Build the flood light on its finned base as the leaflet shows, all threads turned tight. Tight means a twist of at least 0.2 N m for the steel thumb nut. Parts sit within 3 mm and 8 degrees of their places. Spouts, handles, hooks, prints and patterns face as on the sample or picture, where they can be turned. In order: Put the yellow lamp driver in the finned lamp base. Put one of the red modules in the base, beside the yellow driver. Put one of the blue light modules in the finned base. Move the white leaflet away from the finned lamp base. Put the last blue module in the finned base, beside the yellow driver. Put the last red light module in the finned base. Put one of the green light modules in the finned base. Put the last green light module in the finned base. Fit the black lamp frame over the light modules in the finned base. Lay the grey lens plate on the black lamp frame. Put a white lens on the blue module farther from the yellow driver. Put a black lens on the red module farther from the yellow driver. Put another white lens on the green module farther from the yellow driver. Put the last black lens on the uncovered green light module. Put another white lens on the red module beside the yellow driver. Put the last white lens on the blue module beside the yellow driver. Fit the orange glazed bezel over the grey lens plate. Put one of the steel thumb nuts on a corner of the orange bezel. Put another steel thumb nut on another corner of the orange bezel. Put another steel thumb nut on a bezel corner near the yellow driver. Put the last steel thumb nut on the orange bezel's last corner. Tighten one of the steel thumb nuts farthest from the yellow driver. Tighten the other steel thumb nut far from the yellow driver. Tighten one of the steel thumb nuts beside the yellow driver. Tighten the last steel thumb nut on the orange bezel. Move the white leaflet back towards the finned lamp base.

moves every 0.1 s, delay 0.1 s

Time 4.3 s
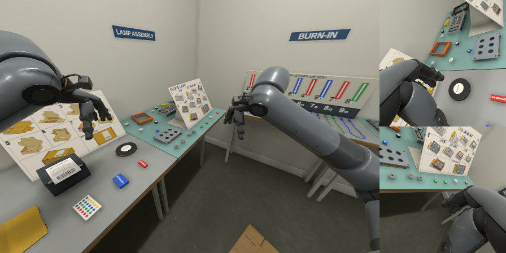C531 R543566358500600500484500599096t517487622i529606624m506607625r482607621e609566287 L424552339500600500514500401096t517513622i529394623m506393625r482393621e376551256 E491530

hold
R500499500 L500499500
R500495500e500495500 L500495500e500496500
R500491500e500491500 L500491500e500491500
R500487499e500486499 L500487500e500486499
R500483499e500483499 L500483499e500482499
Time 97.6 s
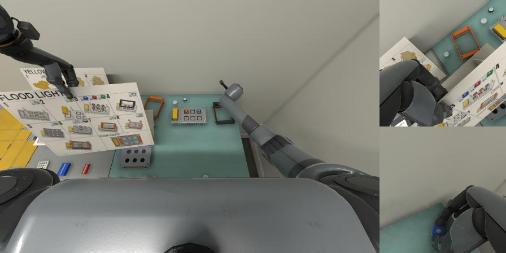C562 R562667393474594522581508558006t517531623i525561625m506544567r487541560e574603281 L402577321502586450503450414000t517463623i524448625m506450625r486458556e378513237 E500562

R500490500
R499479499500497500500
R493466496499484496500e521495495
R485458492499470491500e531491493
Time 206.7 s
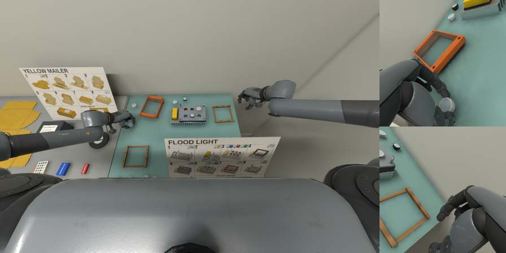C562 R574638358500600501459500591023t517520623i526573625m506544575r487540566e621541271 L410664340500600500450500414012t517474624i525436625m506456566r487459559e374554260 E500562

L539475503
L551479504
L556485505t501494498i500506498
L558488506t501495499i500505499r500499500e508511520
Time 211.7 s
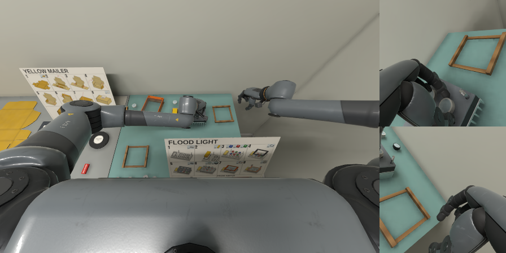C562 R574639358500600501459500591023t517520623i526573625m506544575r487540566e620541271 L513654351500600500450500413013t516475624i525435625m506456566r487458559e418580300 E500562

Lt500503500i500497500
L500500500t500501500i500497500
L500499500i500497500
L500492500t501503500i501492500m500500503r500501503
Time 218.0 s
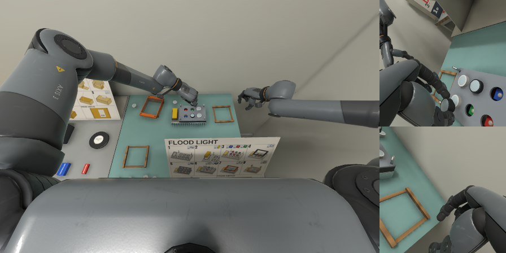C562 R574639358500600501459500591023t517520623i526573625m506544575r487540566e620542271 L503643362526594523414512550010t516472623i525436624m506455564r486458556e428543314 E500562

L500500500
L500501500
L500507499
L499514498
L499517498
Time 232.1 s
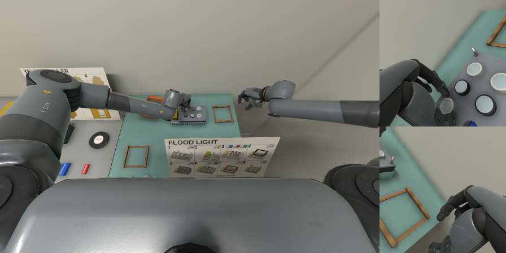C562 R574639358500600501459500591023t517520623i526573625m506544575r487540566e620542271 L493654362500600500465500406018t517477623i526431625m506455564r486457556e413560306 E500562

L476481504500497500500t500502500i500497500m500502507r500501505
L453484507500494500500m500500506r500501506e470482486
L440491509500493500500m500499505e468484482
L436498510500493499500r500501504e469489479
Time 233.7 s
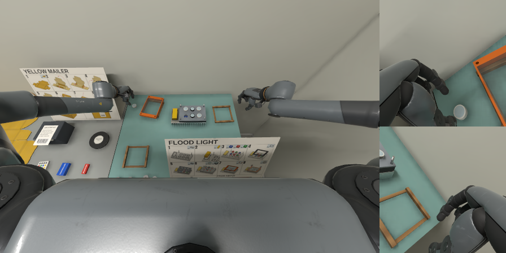C562 R574639358500600501459500591023t517520623i526573625m506544575r487540566e621542271 L406654376501600500500500400023t517480623i526427625m506456575r487459566e385549284 E500562

hold
hold
L501510500
L502519501500500501500e505514504
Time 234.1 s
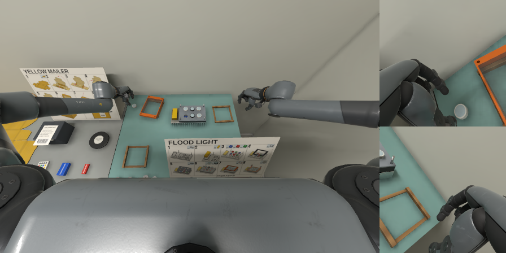C562 R574639358500600501459500591023t517520623i526573625m506544575r487540566e620542271 L406654377500600500500500400023t517480623i526427625m506456575r487459566e384550284 E500562

L503523501e506518504
L502521501e506518504
L501517500
L500511500
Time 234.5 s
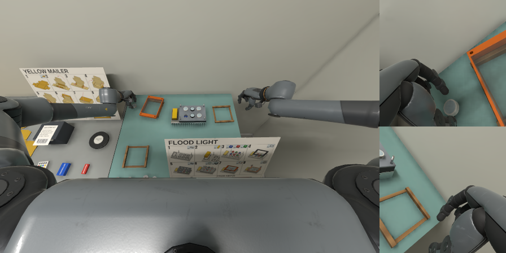C562 R574639358500600501459500591023t517520623i526573625m506544575r487540566e620542271 L407664377500600500500500400023t517480623i526427625m506456575r487459566e387557286 E500562

L500507499
hold
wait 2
Lt500498500i500502500
L499500500t500495500i500504500
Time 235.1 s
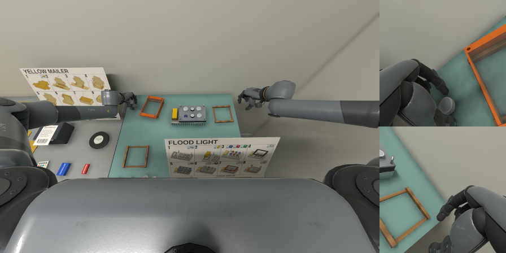C562 R574639358500600501459500591023t517520623i526573625m506544575r487540566e620542271 L407666377500600500500500400022t517480623i526427625m506456575r487459566e388560286 E500562

Li500504500
Lt500496500i500504500
Lt500496500i500504500
Li500504500
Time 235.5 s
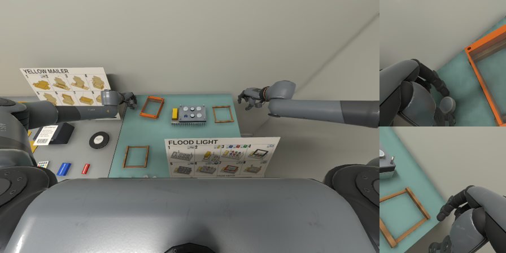C562 R574639358500600501459500591023t517520623i526573625m506544575r487540566e620542271 L407666377500600500500500400015t517476623i525432625m506456575r487459566e388560286 E500562

Lt500496500i500505500
Lt500501500i500501500
Lt501497499i500504499m500500499
Lt501492498i500508497m500500497r500500497
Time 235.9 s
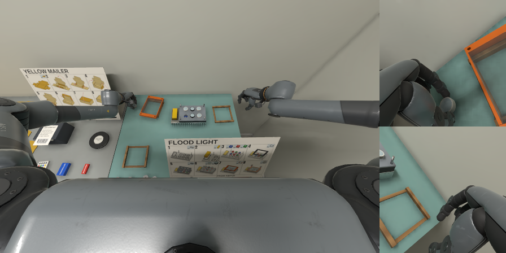C562 R574639358500600501459500591023t517520623i526573625m506544575r487540566e620542271 L407666377500600500500500400013t517474624i525434625m506456575r487459566e388560286 E500562

Lt501488497i499511497
Li499510497m500500497r500500497
Lm500500497r500500497
Lt502489498i499510497m500500497r500500497
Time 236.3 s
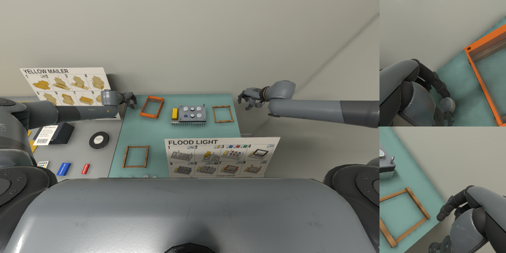C562 R574639358500600501459500591023t517520623i526573625m506544575r487540566e620542271 L407666377500600500500500400010t516473623i525436625m506456571r487459563e388560286 E500562

L500498500t502495499i499505499m500500497
L500492500t503496499i500504499m500500497r500500497
L503484499m500500497r500499498
L519478494501503499500
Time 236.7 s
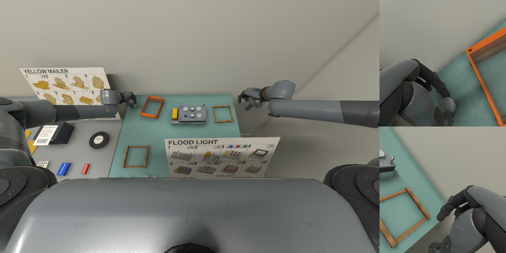C562 R574639358500600501459500591023t517520623i526573625m506544575r487540566e620542271 L407664377500600500500500400011t517473623i525435625m506456567r487459560e387559286 E500562

L536476489500505499500t501495500
L547480485500506500500e498484501
L552486484500506501500t500494499i499506499
L554490483499506500500t501492498i500507498m500500499r500499499
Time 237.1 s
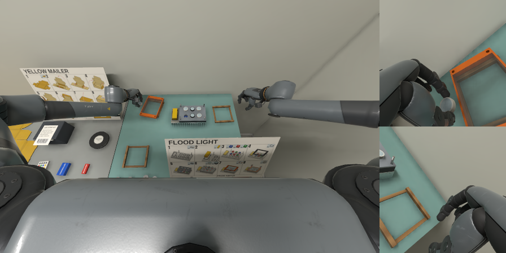C562 R574639358500600501459500591023t517520623i526573625m506544575r487540566e620542271 L423655372500600501493501400012t517473624i525435625m506456566r487458559e385552285 E500562

L555491484499507500500t501491498i499508498
L554492484500507500500i499509497m500499498r500499498e508500510
L554492483500506500500i499508498e510500512
L554491483499506500500t502491498i499509497e512500514
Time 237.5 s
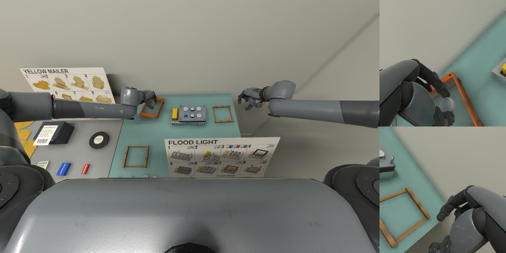C562 R574639358500600501459500591023t517520623i526573625m506544575r487540566e620542271 L447651365500600501483501401011t516473623i525435625m506455565r486457557e388552288 E500562

L554491483499506499500t502490497i499510497e515502516
L554491484500506499500t502491498i499509498e516502516
L554491484500506500500t502495499i500505499
L554491484500507500500t502496499i500504499m500501501r500500501
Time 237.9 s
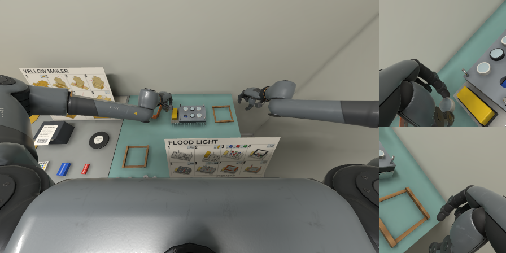C562 R574639358500600501459500591023t517520623i526573625m506544575r487540566e620541271 L471646357501600500474500403011t516472623i525435625m506455564r486457557e394552295 E500562

L552492484500506500500
L542493487500505500500m500501502r500501502e521502515
L528495491500504500500
L513498495t501494499i499506498
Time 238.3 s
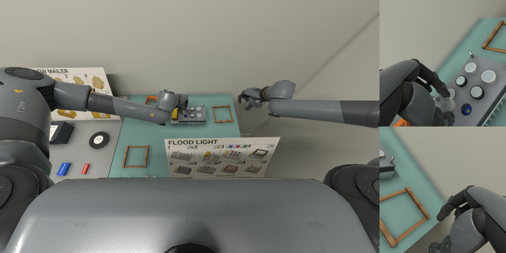C562 R574639358500600501459500591023t517520623i526573625m506544575r487540566e620542271 L491643351500600500466500406011t517473623i525435625m506456565r487458558e403555302 E500562

Lt501495500i500504499
L500500500t501495499
hold
L500501500m500500501
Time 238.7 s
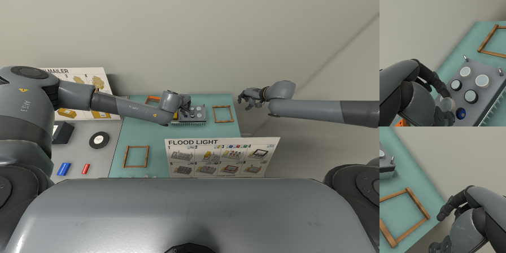C562 R574639358500600501459500591023t517520623i526573625m506544575r487540566e621542271 L493643350500600500465500406011t517473623i525435625m506456566r487458559e406555303 E500562

L500507501
L499513501499499500500
L499516500
L499516500
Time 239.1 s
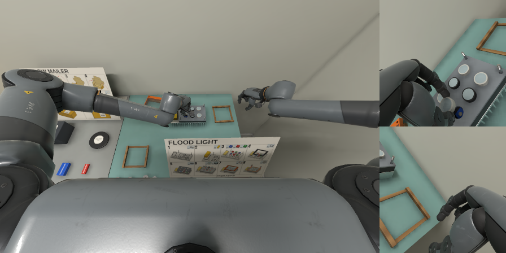C562 R574639358500600501459500591023t517520623i526573625m506544575r487540566e620542271 L493647351500600499466499406011t517473623i525435625m506456567r487458559e406557303 E500562

L500513500
L500509500
L500504500
L500501500
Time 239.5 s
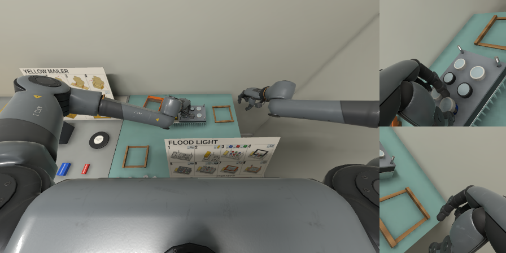C562 R574639358500600501459500591023t517520623i526573625m506544575r487540566e620542271 L493652351500600499466499406011t517473623i525435625m506456567r487458559e407561303 E500562

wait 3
L500501499
L500503499
L500504500
L500504500500501500500
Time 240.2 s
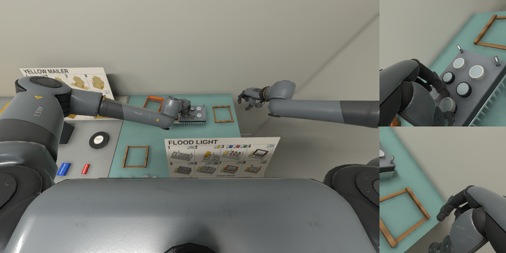C562 R574639358500600501459500591023t517520623i526573625m506544575r487540566e620542271 L493653351500600499466499406011t517473623i525435625m506456567r487458559e407562303 E500562

L500504500
L499504500
hold
Li499505498
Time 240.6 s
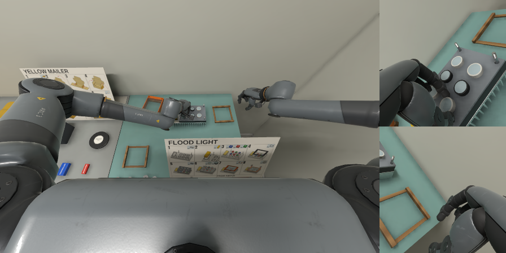C562 R574639358500600501459500591023t517520623i526573625m506544575r487540566e620542271 L493654351501600499465500406011t517473623i525435625m506456567r487458559e408563303 E500562

Li499506498m500500499
Lt501494499
Li499507499r500500499
Li500506499
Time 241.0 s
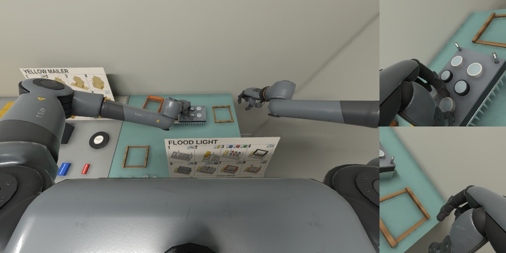C562 R574639358500600501459500591023t517520623i526573625m506544575r487540566e620542271 L493654351501600499465499406011t517473623i525435624m506456566r487458559e408563303 E500562

L500500500t500498500i500502500r500499500
Lt500501500i500499500r500500501
L500500500t500501500i500498500
Lt500502500i500497500
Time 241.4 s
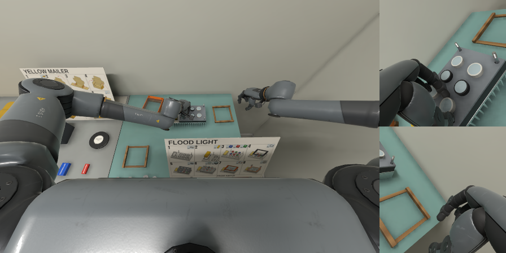C562 R574639358500600501459500591023t517520623i526573625m506544575r487540566e620542271 L493654351501600499465500406012t516474624i525435625m506456566r487458558e408563303 E500562

hold
hold
hold
L500491500t500501500i500498500e499491502
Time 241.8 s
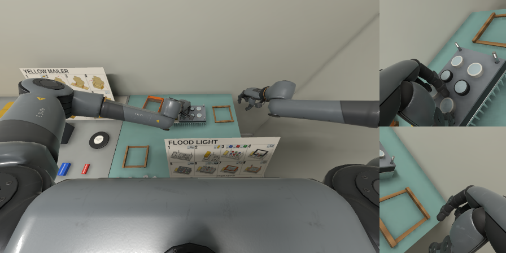C562 R574639358500600501459500591023t517520623i526573625m506544575r487540566e620542271 L493654351500600499465499406015t516475623i525433625m506456566r487458559e408563303 E500562

L498482501500497500500t501504500i501494500m500500503r500501502e498485503
L486476506500484501500t501505500i501495500m500500506r500501505
L472476512500470501500m500500506r500501505
L460486517501464501500t500502500m500500505r500501505
